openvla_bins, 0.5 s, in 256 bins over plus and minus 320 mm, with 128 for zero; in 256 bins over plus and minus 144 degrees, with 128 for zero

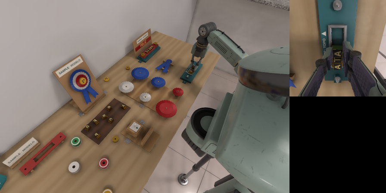R 319 -199 1038, -5 63 78, 83 46 -32, 19. Base. Camera 1586, 4 -62 -78

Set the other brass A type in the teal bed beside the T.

127 130 130 128 128 128 29 128 128 128
